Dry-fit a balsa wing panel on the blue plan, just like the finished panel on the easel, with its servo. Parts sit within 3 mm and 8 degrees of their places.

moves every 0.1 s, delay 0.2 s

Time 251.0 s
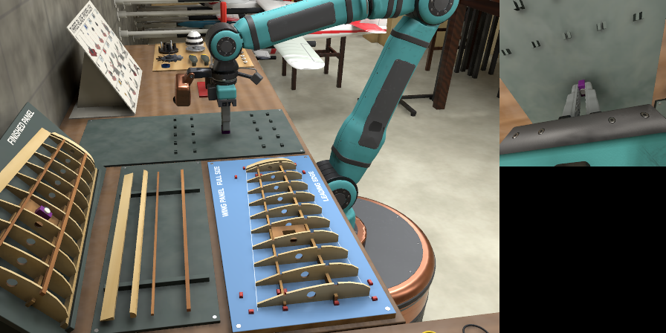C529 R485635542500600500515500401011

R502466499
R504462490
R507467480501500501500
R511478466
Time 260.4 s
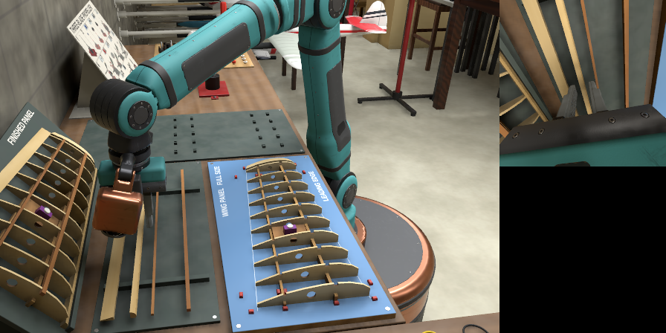C529 R450635428500600500599500514024

hold
hold
R501499501500500500476
hold
hold
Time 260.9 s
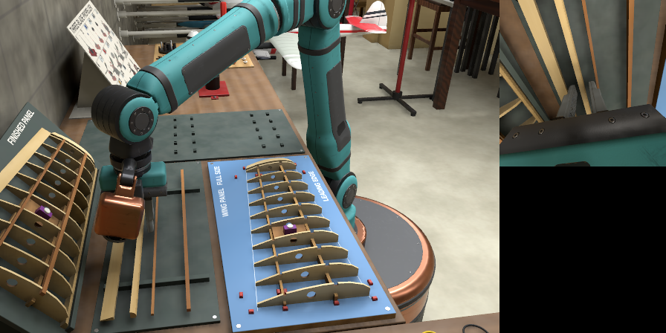C529 R450636428500600500599500515024

hold
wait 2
R501492501
R501484501
R502472501
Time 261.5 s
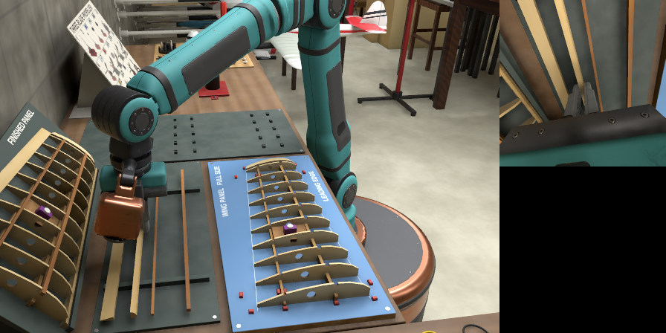C529 R450636428500600500599500515007

R506466502
R517468503
R531475505
R545485506
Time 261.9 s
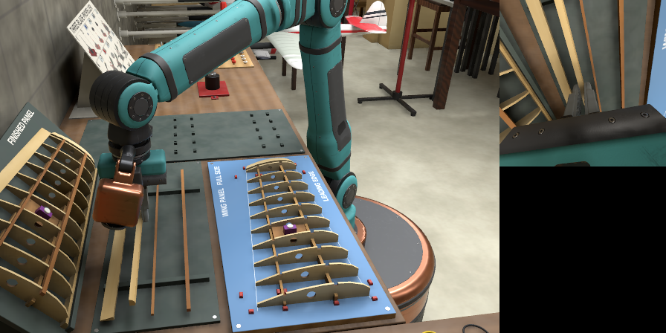C529 R451627428500600500599500515007

R554493507500499500500
R560497508
R563499508
R564499508500499499500
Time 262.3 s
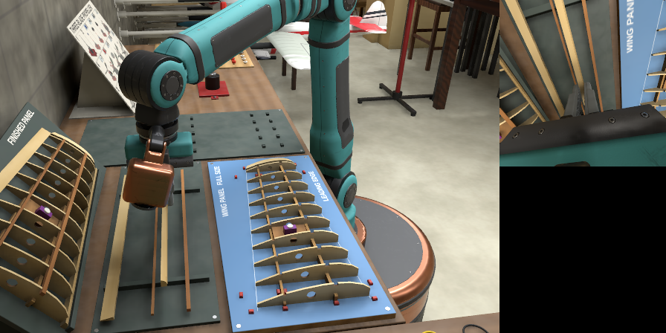C529 R470622430500600500599500516007

R565499508
R565499509500499499500
R565498509
R565498509500499500500
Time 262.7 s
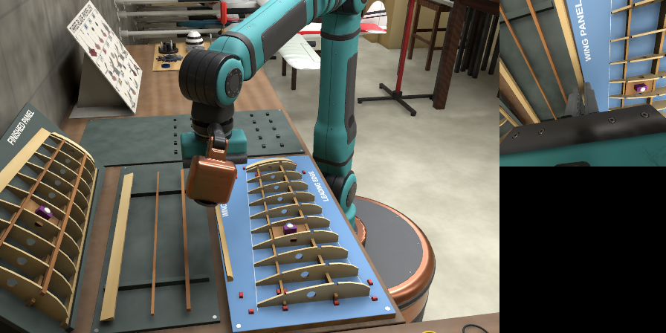C529 R491622432500600500599500516007

R565498508
R565499508500499499500
R563499508500499499500
R557501508
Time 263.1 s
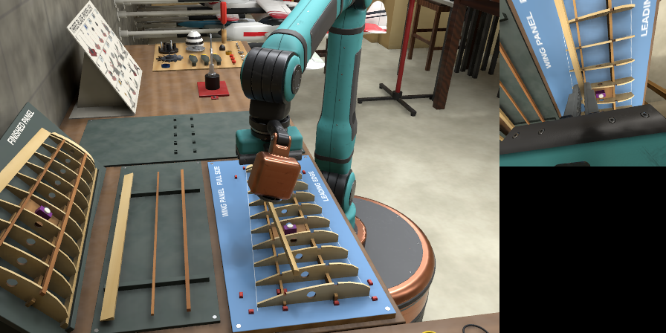C529 R515622435499600500598501518007

R550505507500499499500
R537515505
R524523503
R511524502
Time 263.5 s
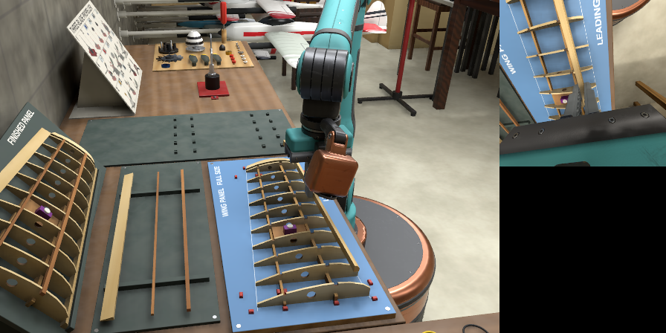C529 R535623438499600500598501519007

R504518501
R501509501
R501503501
hold
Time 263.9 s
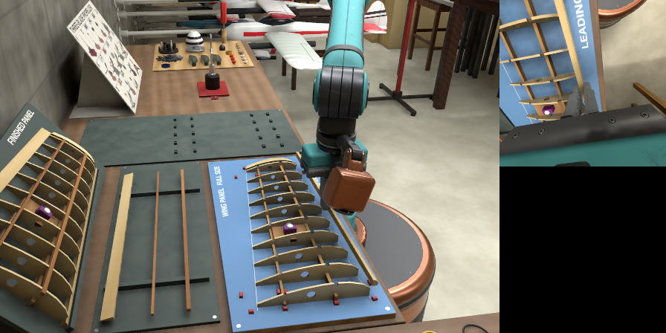C529 R539631438500600501598500519007

hold
hold
R501503501
R501507501
R501508501
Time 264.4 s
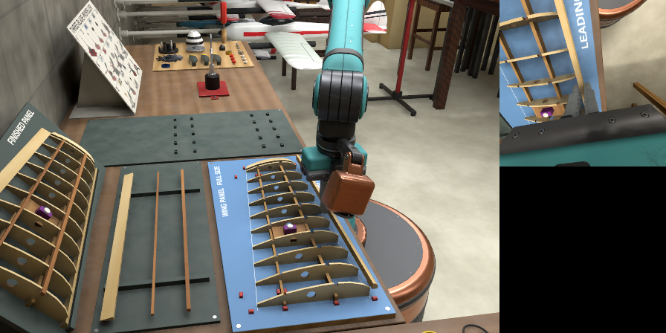C529 R539632438500600500598500519007

R500506500499500500500
R500505501
R500504501
R500504501
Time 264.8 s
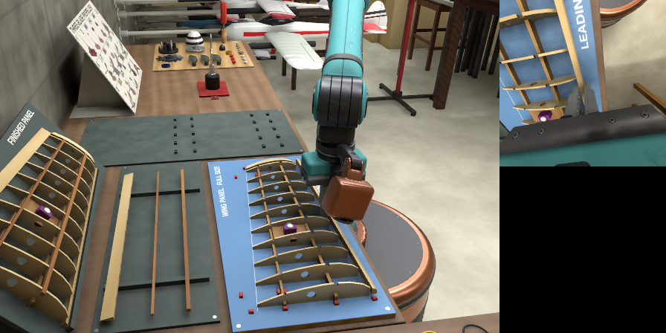C529 R539635438500600500598500519007

R500503501
R500502501
R501500501
hold
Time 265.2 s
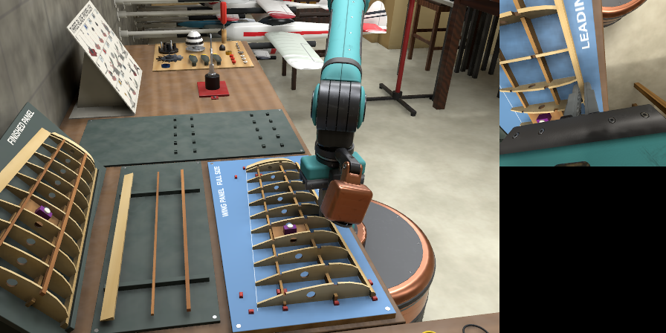C529 R539637438500600500598500519007

hold
R501499501500500500510
R501499501500500500508
hold
hold
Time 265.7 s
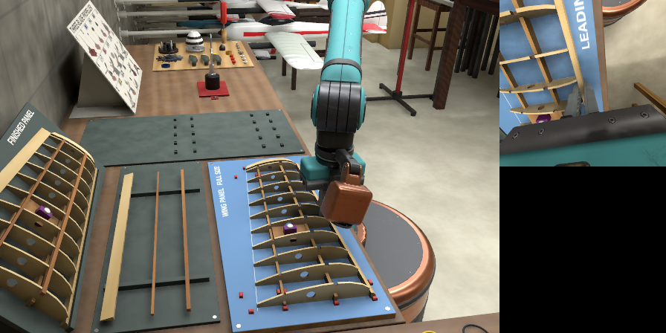C529 R539637438500600500598500519017

R500499501
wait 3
R501493501
R501485501
R500475501
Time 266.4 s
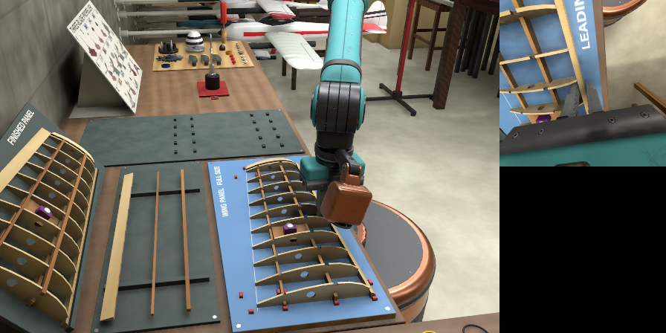C529 R539637438500600500598500519015

R497468501
R487468499
R475474498500500500519
R461485496
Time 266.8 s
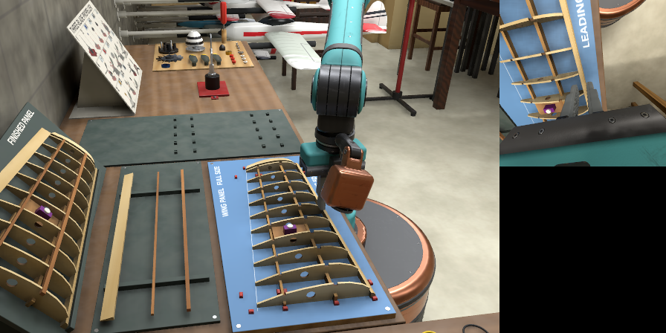C529 R537627438500600500598500519015

R452493495
R446497495500501501500
R442499494
R440499494500501501500
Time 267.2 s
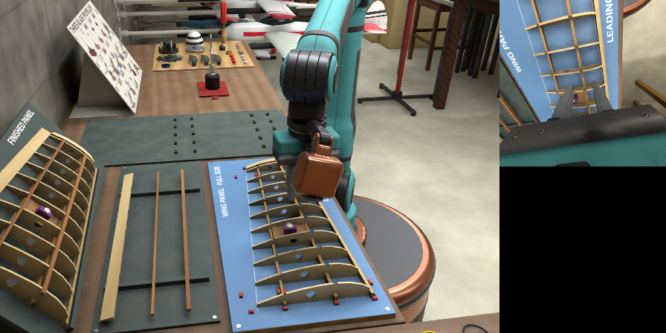C529 R521623436501600500598499519034

R439499494
R439499494500501501500
R439499494
R439500494
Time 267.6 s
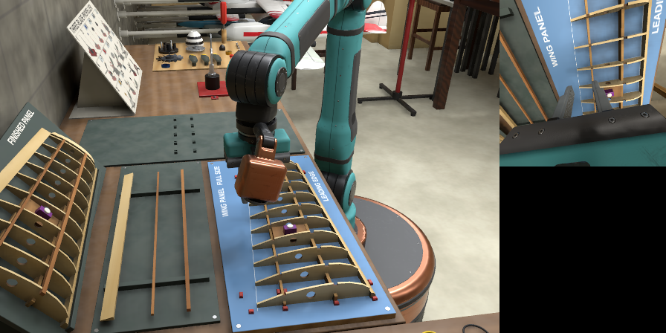C529 R498623433501600500598499517034

R439499494500501501500
R439499494
R439499494
R439499494
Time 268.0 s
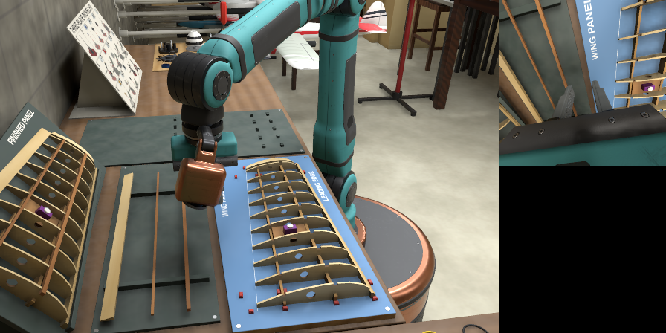C529 R475623431501600499599499516034

R440499493501501501500
R444500494
R449502495500501501500
R460507496
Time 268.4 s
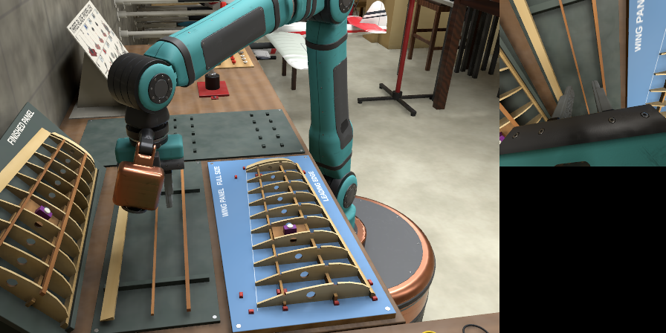C529 R453623428500600500599500515034

R471513498
R484516499
R492514500
hold
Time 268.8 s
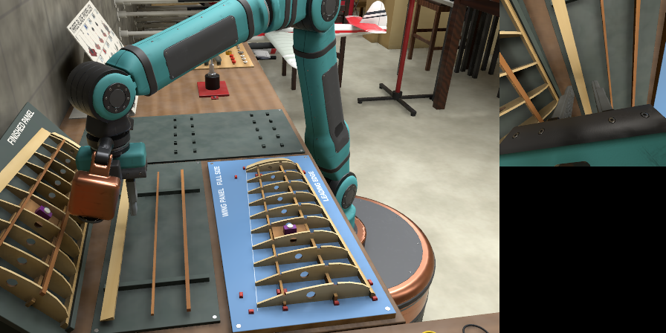C529 R440628426500600500599500515034

R501502501
hold
hold
hold
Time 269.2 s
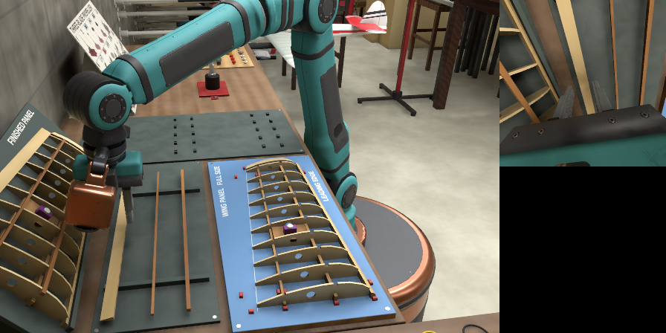C529 R440630426500600500599500515034

R501502501
R501506501
R501511501
R501513501
R501512502
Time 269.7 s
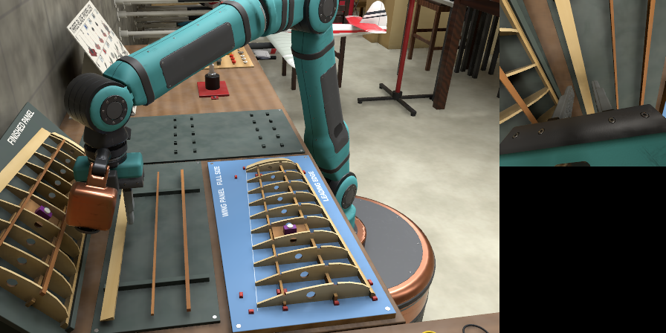C529 R440632426500600500599500515034

R501509502
R501504501500501500500
hold
hold
